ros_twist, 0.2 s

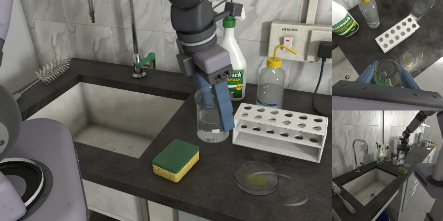R 448 166 970, 24 1 -97, 2 -100 0, 73. Camera 172 -354 1346, 26 81 -53, 94 -34 -6

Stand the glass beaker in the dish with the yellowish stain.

twist: {linear: {x: 0.094, y: -0.220, z: -0.029}, angular: {x: 0.03, y: 0.02, z: -0.45}}
gripper: {position: 0.063}
